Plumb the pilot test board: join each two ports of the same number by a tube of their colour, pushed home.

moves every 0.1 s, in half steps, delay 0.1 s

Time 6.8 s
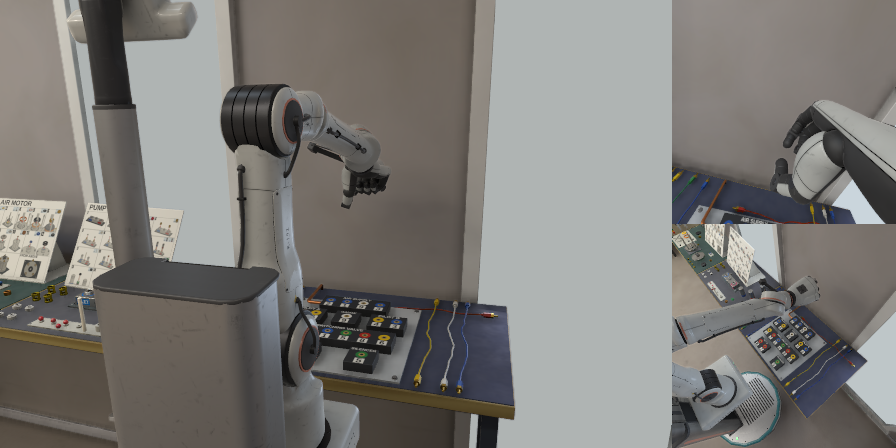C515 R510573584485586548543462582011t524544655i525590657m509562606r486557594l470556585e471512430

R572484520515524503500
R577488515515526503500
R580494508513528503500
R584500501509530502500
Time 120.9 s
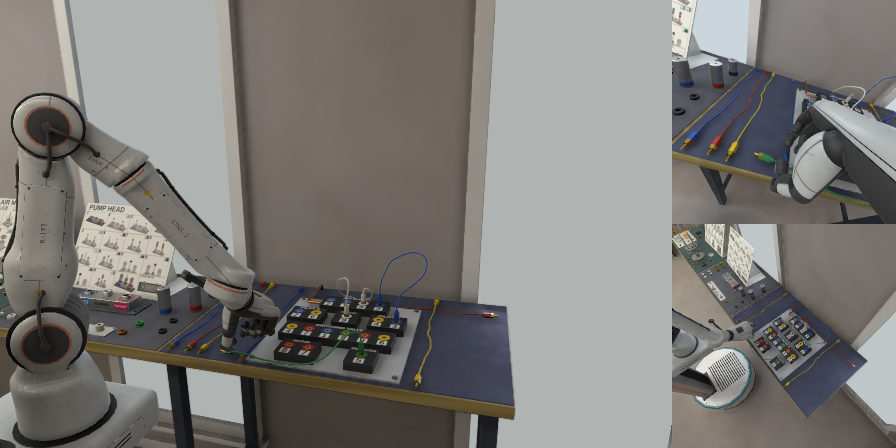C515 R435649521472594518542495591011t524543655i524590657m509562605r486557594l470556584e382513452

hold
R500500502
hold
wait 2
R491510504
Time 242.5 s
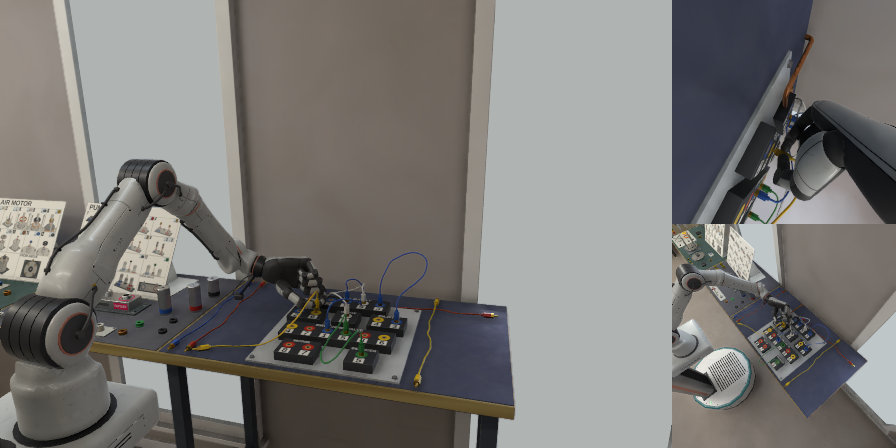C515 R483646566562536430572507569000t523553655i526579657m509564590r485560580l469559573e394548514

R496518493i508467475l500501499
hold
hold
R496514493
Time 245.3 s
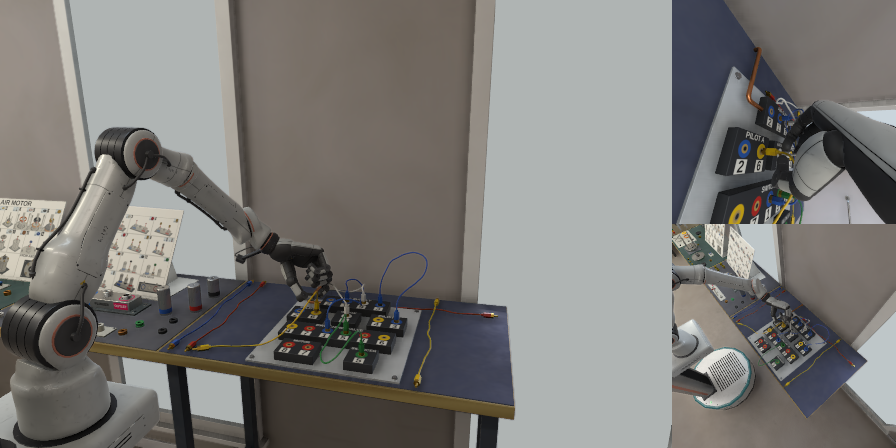C515 R484641565543578454573500568001t524550655i526583657m509561605r486557594l470555585e394529493

R498506499t500503500i501494500
R498508499t500504500i501494500
R498508499i501494499
R497506497t500504500i501494499
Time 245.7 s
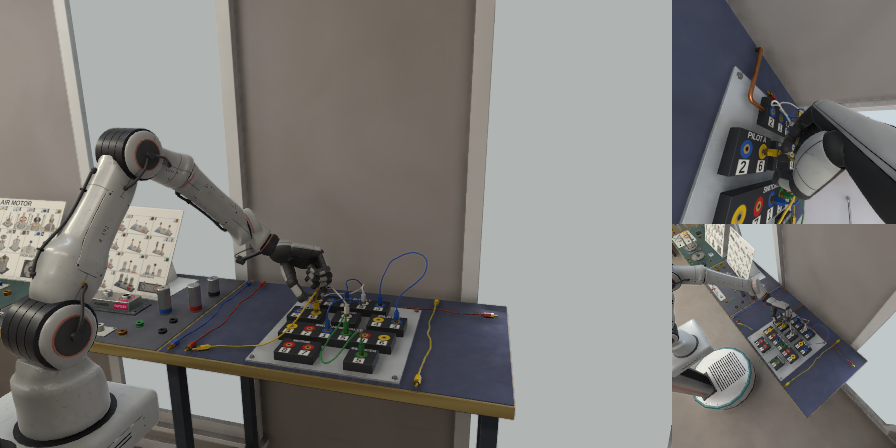C515 R483642565543578454573500568000t524553655i527576657m509561605r486557594l470555585e395530494

R495508495t500505500
R495514495i500496499
R496520493t501507496i501494496l500500499
R498526490t503519488i504482488m500500497r500500497l500501497
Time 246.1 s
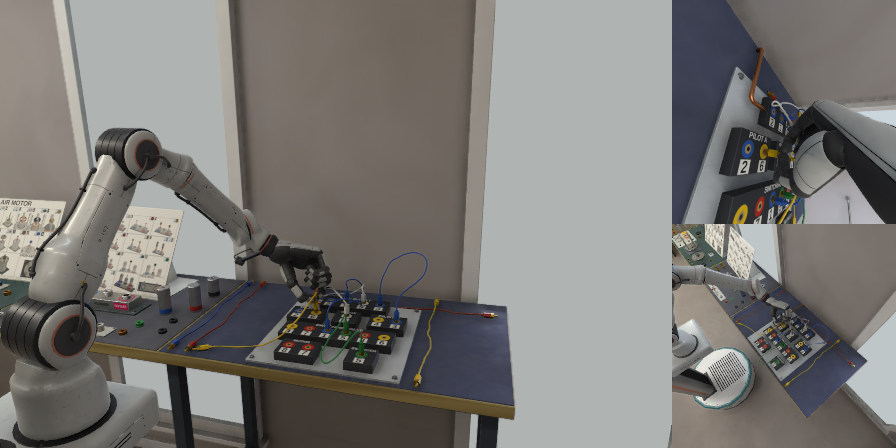C515 R483642565544578455573499569000t524555656i527574657m509561605r486557594l470555585e394530494

R500530490t505530480i506472479m500499495r500500496l501500496
R499532488t506533478i507470477r500500496l501501496
R499536486i507470478m500500495r500500496l501501496
Rm500500495r500500496
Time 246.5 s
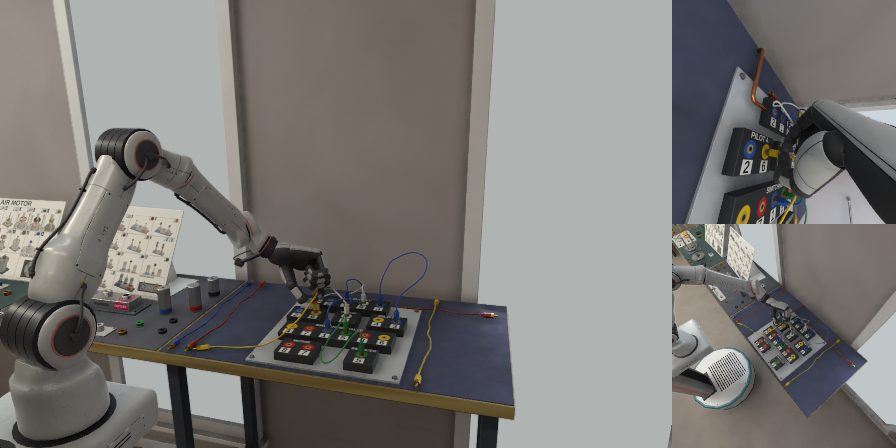C515 R483643565544578455573498569000t525556654i527573655m509561601r486557590l470556581e394530494

R499534488r500501496l501501497
Rm500500496r500501496l500501497
Rm500500496r500501496l500501497
R500526490t505532480i507470479
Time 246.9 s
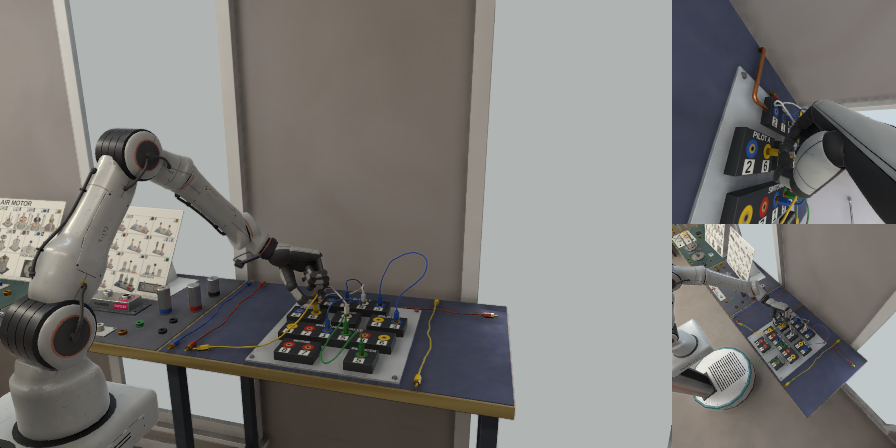C515 R483644565544578456573498569000t525557653i527573655m510561595r486558585l470558577e395530494

R500518492t503522487i504480487m499500501r500500501l501499501
R499508496t501503496i500500497m499500503r500497504l500500504
R499502496t500488501i498515501m499500510r500499509l500499505
R498494499t500486502i498517502
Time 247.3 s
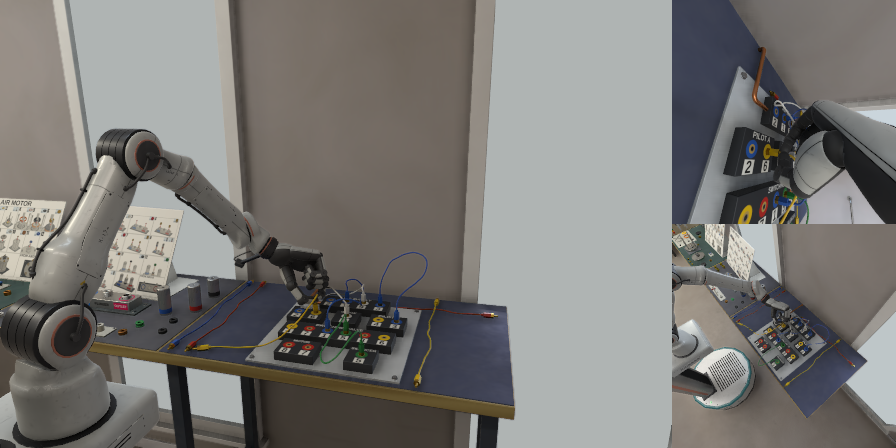C515 R483644565543578455573499568000t525557654i527574655m509561594r486557585l470557577e395530494

R493474506501498498500t500485502i498517503l500499502
R487456513507494496500t500494501i499508502m500500503r500500503l500500502
R486438511517488494500t500499500i499500500m500501503l500500502
R489428507525484492500t500502500i500497500l500500502
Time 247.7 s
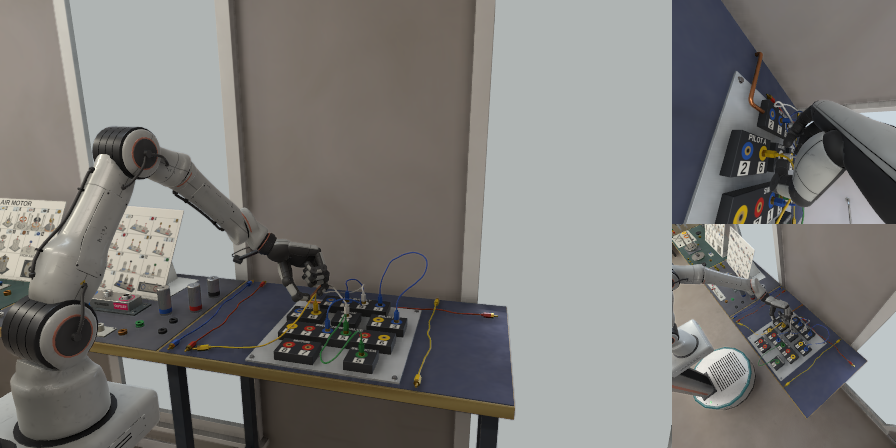C515 R481639567545578457571497570014t525542655i525593657m509561603r486557592l469557581e393528492

R492428500529482493500l500500502
R493436497529480493500l501499502
R493444496530478495500
R488450495528478497500
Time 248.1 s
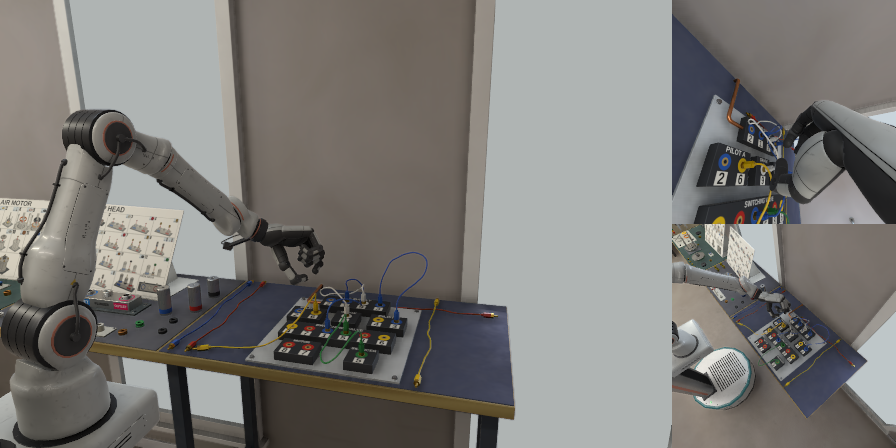C515 R480624569554582480561478577011t525544655i525590657m509562605r486557594l469556583e387519478

R481458496525478500500
R473466500523478503500
R463480500518478506500
R451490501514478509500
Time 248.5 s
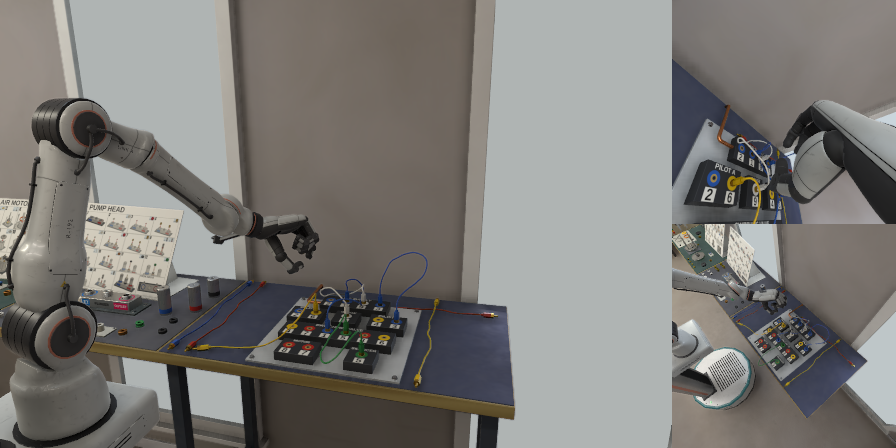C515 R476615571556582505547463580011t525544655i525590657m509562605r486556594l470556584e382515466

R443502503511478510500
R437514503507480513500
R434522501505480513500
R436526497503480514500
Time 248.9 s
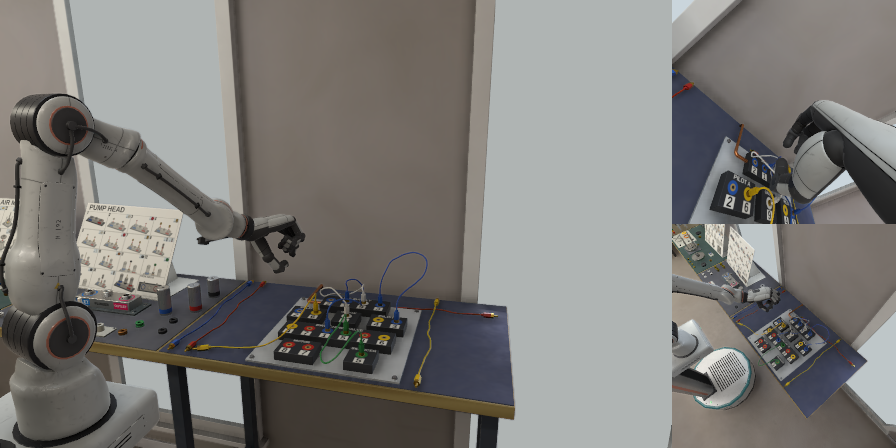C515 R464616572549585520537459584011t525544655i525590657m509562605r486556594l470556584e378513459

R441530493501480514500
R446532490499480515500
R448532488499482515500
R449532483499482515500
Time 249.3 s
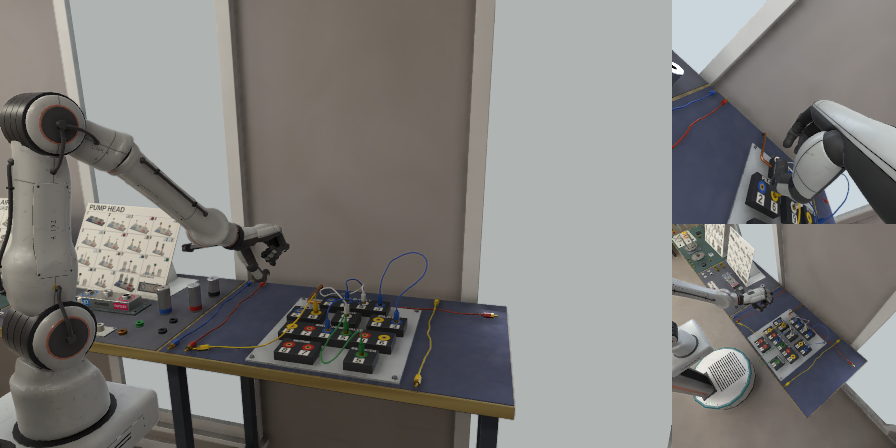C515 R450622571537589527528461588011t525544655i525590657m509562605r486556594l470556584e376513456

R452534480497480515500
R454536478496478517500
R453538474496478519500
R453538466494476520500
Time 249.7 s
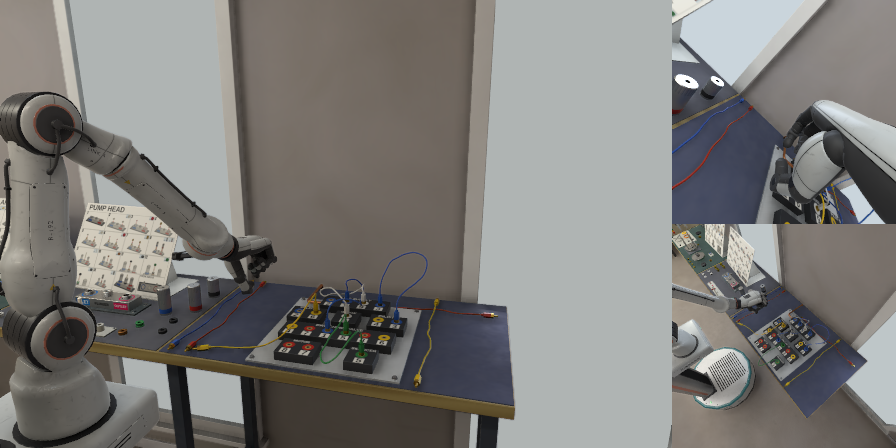C515 R439630567524592530519465592011t525544655i525590657m509562605r486556594l470556584e376512455

R453538456491474523500
R457536448489472525500
R462532445488472527500
R470528441484474528500
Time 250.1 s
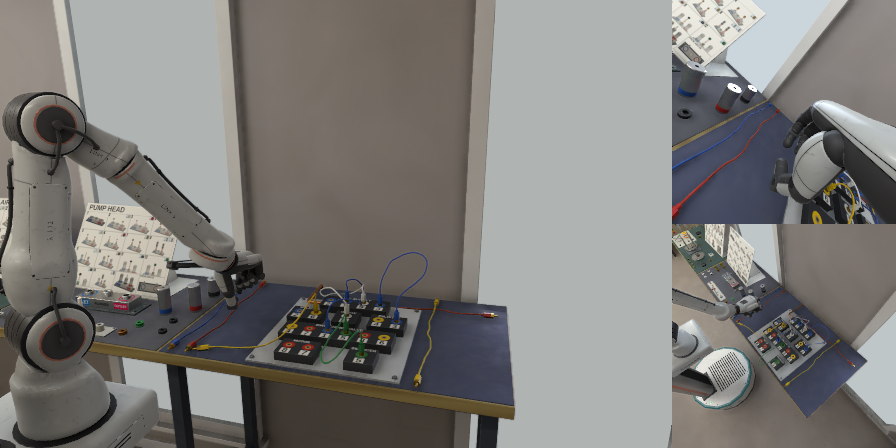C515 R428638558504596527506472596011t525544655i525590657m509562605r486556594l470556584e378513455

R475524438482476527500
R481522435480476527500
R482522434480478527500
R488522439481480523500
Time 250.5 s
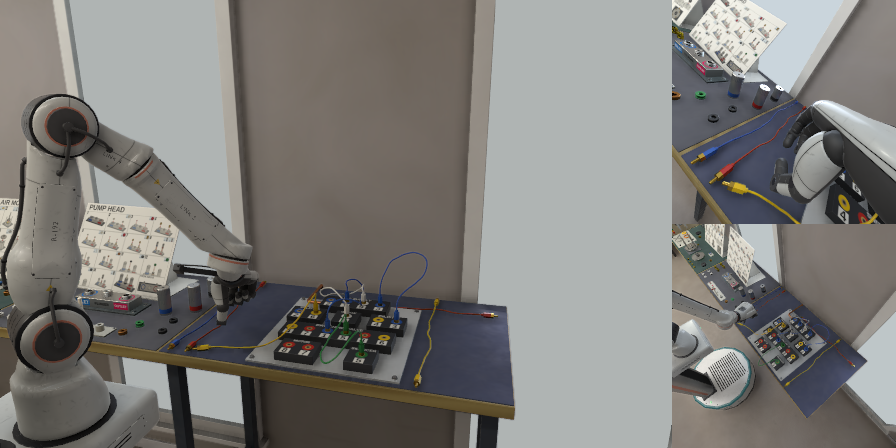C515 R421643544482597514493484598011t525544655i525590657m509562605r486556594l470556584e384514457

R492526450484484518500
R497522468489490513500
R496512484494494508500
hold
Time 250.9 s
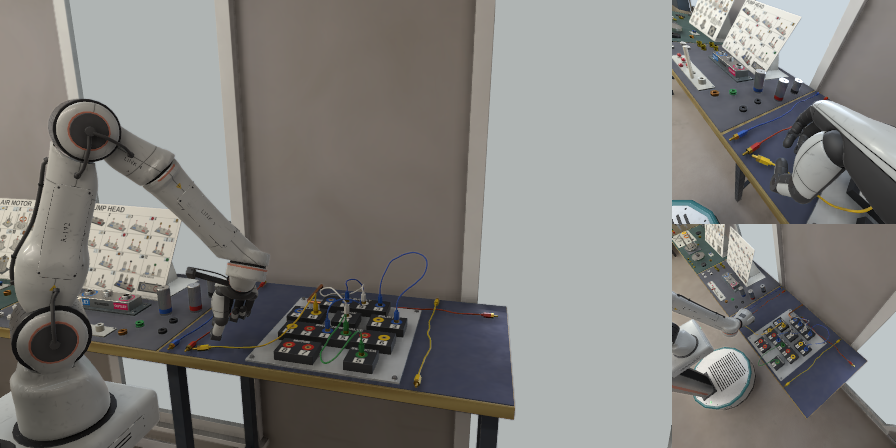C515 R418649532468595501484493598011t525544655i525590657m509562605r486556594l470556584e391516461

hold
hold
hold
hold
R500500502
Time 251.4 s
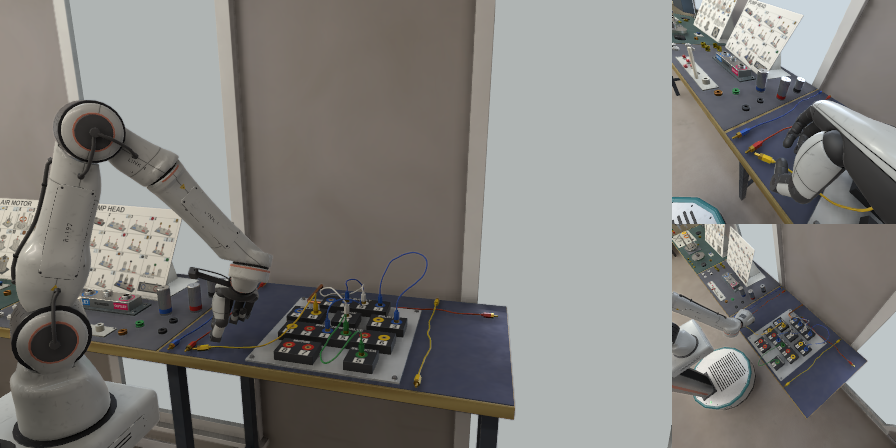C515 R418649532467594500483494598011t525544655i525590657m509562605r486556594l470556584e392516461

hold
R498500500
hold
hold
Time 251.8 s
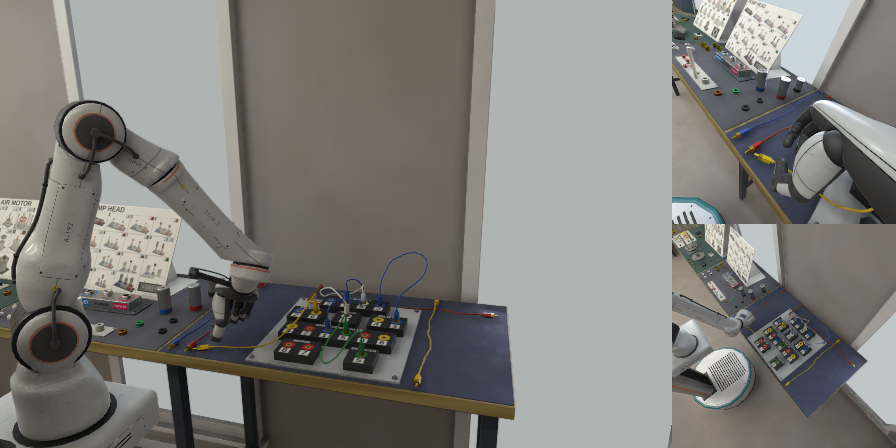C515 R418649532467594500483494598011t525544655i525590657m509562605r486556594l470556584e392516462

R491510496500498500500
R480520492
R471528492500496500500
R470528493500496498500
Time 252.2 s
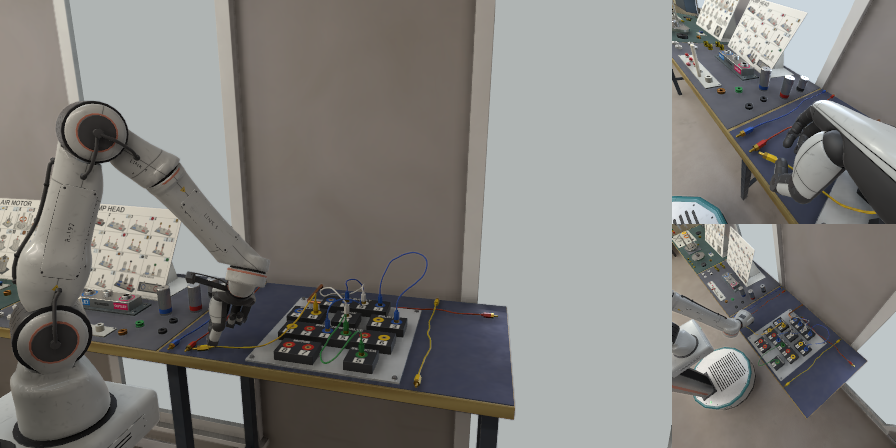C515 R415652531467594499482494598011t525544655i525590657m509562605r486556594l470556584e393516462

R476530493
R483526496500498500500
R489522496
R493518497
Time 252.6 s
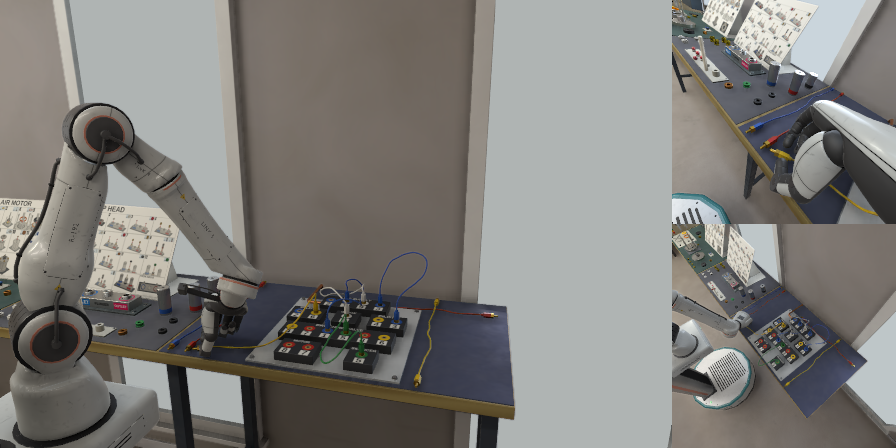C515 R410658530467594498479495598011t525544655i525590657m509562605r486556594l470556584e395517464

hold
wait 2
Rt499501501i500497500
Rt499503500i500495500
Ri500495500
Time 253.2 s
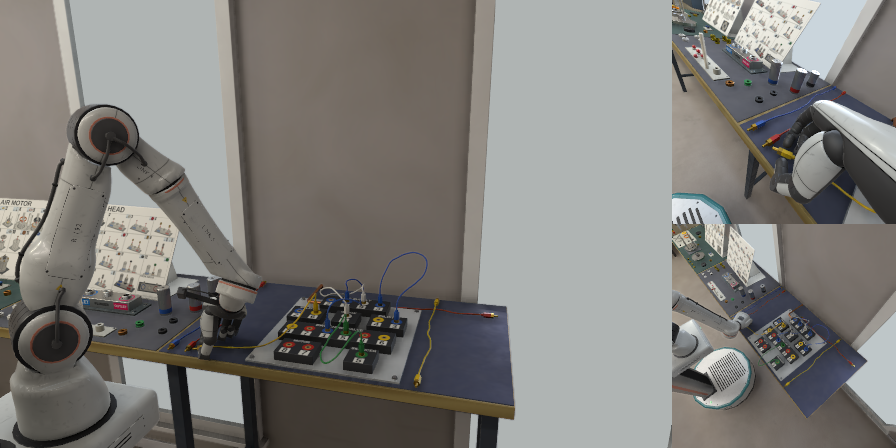C515 R410660530467594498479495598010t525544654i525590657m509562605r486556594l470556584e396518466

Rt500504500i501494500
Rt500503500i501494500
Rt500503500i501494499
Rt500503500i501494499
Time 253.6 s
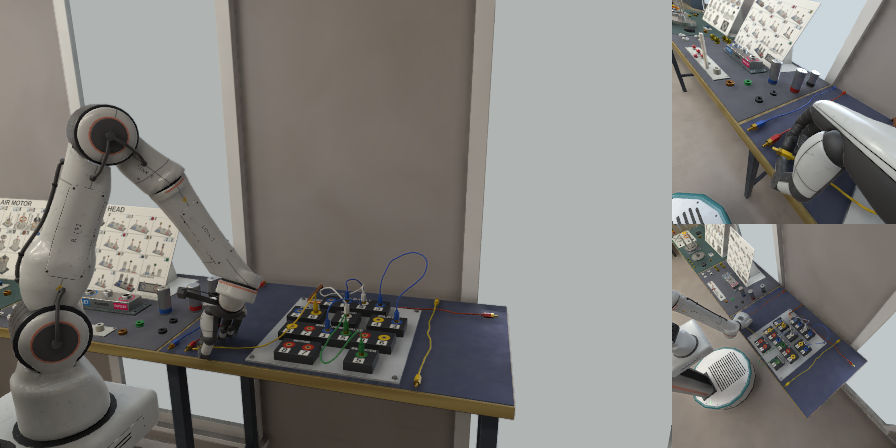C515 R410660530467594498479495598004t525547655i526583657m509562605r486556594l470556584e396518466

Rt500504500i501495500
Rt500499500i499500500
Rt500503498i500497498m500500499r499501499l500500499
Rt500504498i500495497m500500498r499501498
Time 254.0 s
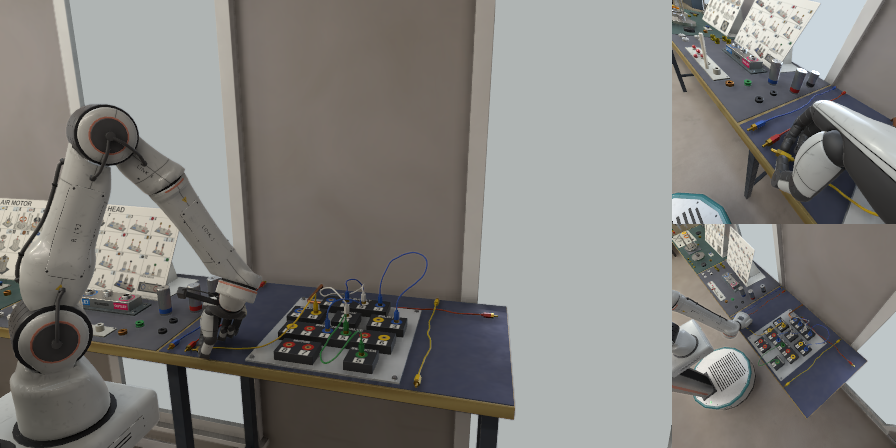C515 R410660530467594498479495598000t525549655i526579658m509562605r486556594l470556584e396518466

Rm500500497r500501497l500500498
hold
Rt500504499m500500498
hold
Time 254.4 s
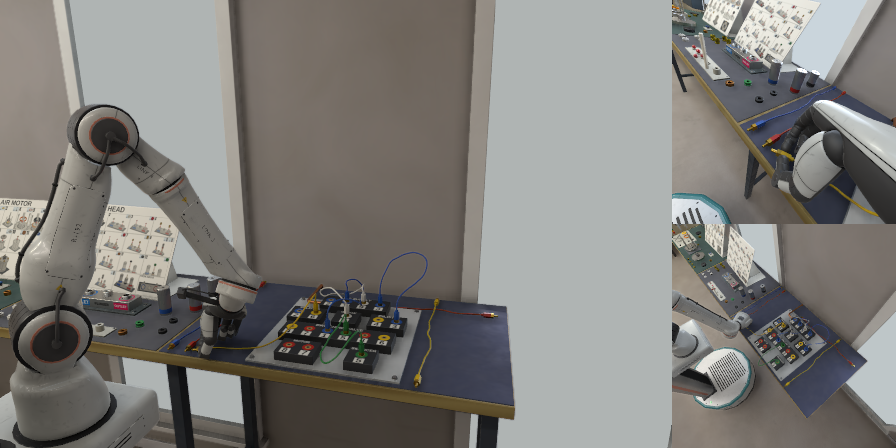C515 R410660530467594498479495598000t525549654i526578656m509562602r486557591l470556582e396518466

R500498500l501500499
R506486501501500498500m500500499r500500499
R516470500503498495500r499500498
R533454500504496493500t501504499m500500498l500501499
R548444501507494488500t501505498i501496498m500500497r500501497l500501498
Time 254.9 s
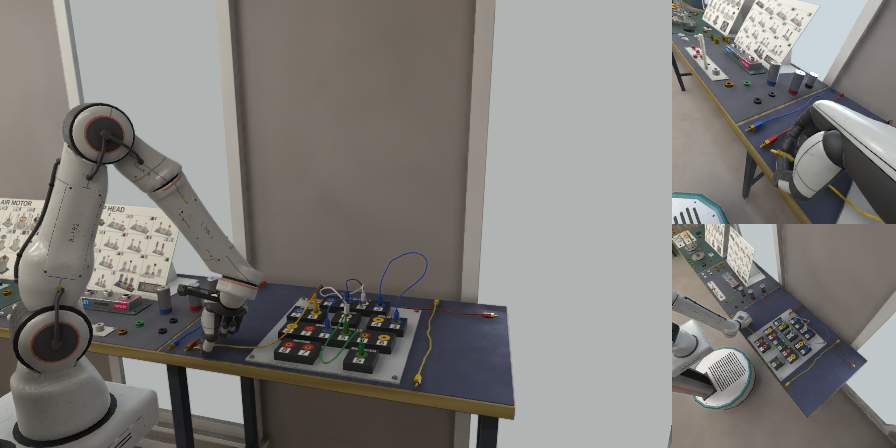C515 R412657530469595499479494598000t524550654i526578656m509562601r486557590l470556581e394517464

R564436501510492481500t501506498i501495498m500500496r500501497l500501497
R575432503511490477500i501494498m500500496r500501497
R581432502513488476500t500507497i501493497r500501498l501500498
R582434501515488476500t500508497i501492496r500501498
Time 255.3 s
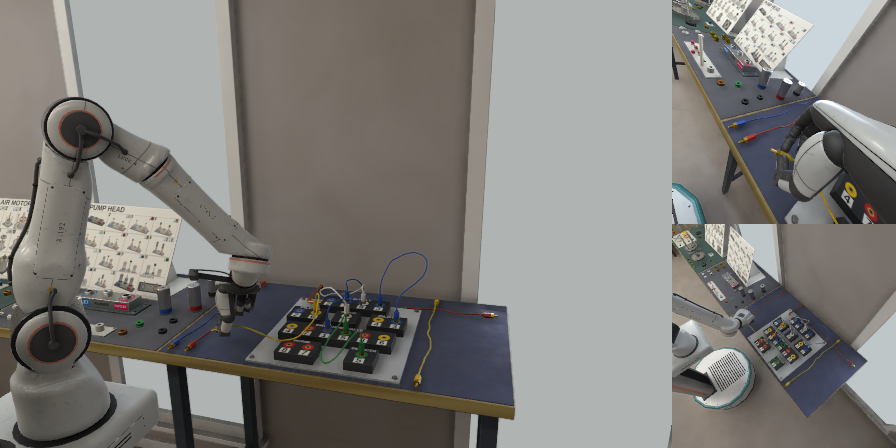C515 R426644531481598505473490596000t525550654i526578657m509562597r486558586l469557578e388515458

R582436501514490474500
R582436501512490474500t501509496i502491495
R581436502512490474500t501510496
R579436502514490474500i502490495
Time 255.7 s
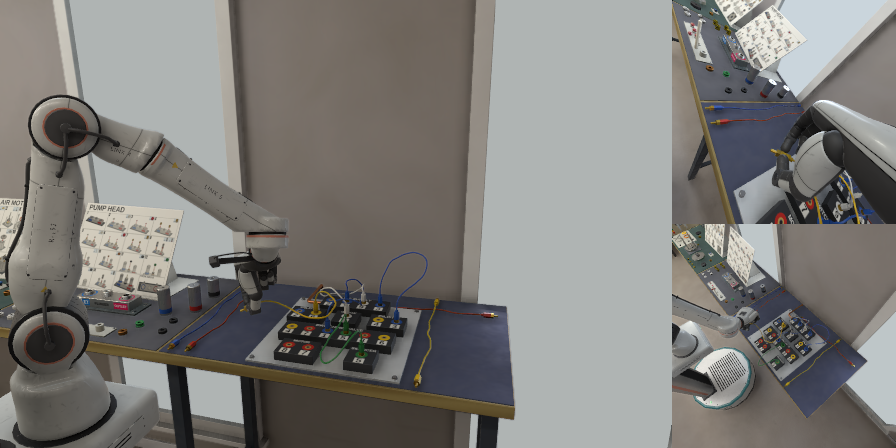C515 R445630532500599514463486592000t525551655i526577657m509562596r486559585l470557577e386514455

R581434502514492472500t501511495i502489494m500501499l500501499
R581436502512492473500
R581436502512490474500t501512494i502488493m500501498r499501498
R581438502514490474500m500500498l500500498
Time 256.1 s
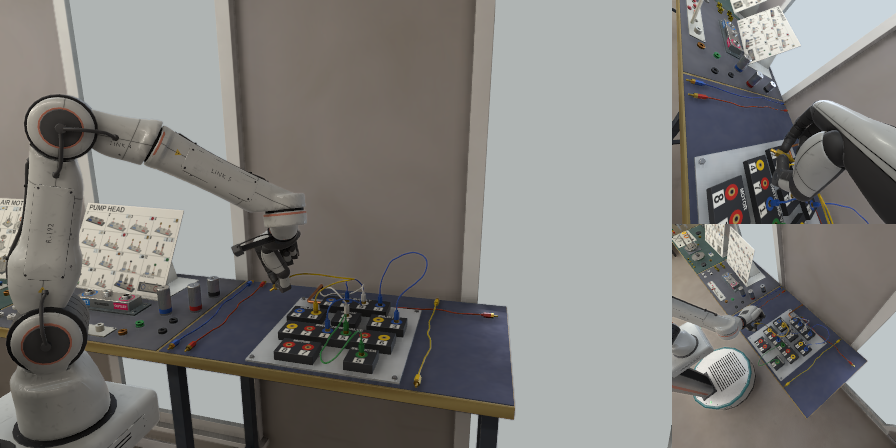C515 R463615533518595525453486587000t525551655i526577657m509563595r486559585l469558576e386514453

R582440501514492474500t501513494i502487493m500500498r500501498
R584442501514492474500i503487492
R586446500514490474500t502514494i503486492m500500499r500501499
R590450499514490474500t502515493m500500499r500500499l501501499
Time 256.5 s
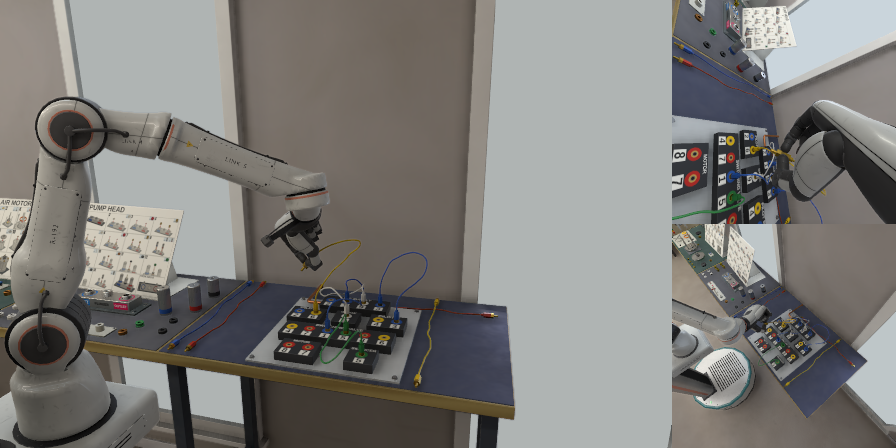C515 R482602534533587537445486582000t524551655i526577657m509563593r486560582l469558575e391515454

R592460497515492476500i503485491m500500498r500500498
R598468496517492475500
R601488493516490474500t502516492i500484490r499501498l500500499
R601510491516490472500
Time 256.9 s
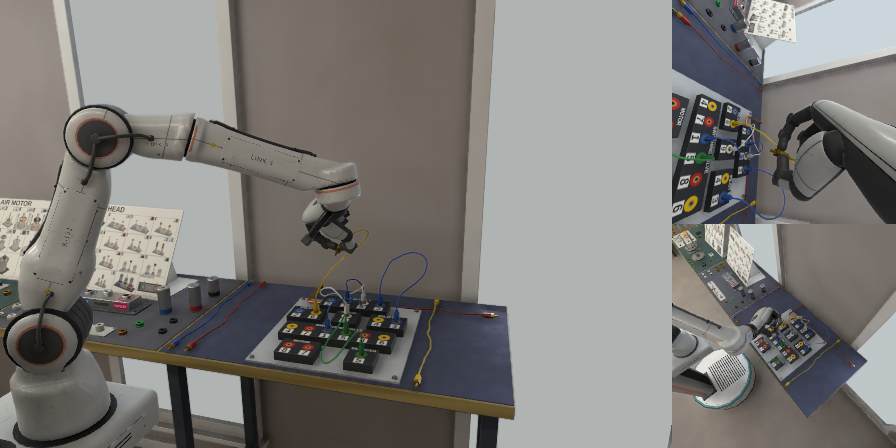C515 R503592534544575549436488576000t523551655i536575656m509563591r486560581l469559574e403519455

R586546488516490472500t506517491m500501499
R565574489516490472500
R543596490514490472500
R522608491512490473500
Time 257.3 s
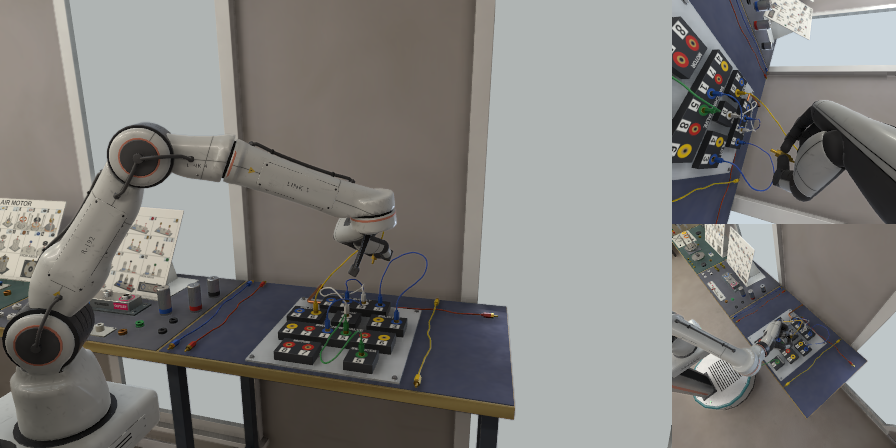C515 R523599532553559561428494569000t524551655i526577657m509564590r485561580l469559573e419527455

R505614495511490475500
R497610497509490477500
R496602499508492482500
R496592501505494486500
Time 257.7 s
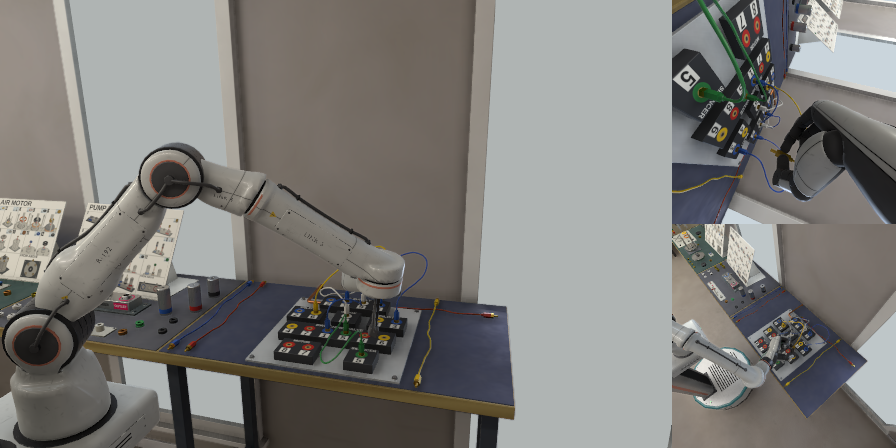C515 R526622531557543570422502562000t524551655i526577657m509564590r485561580l469559573e430536455

R495572503502496491500
R497550503501498494500
R498522500
hold
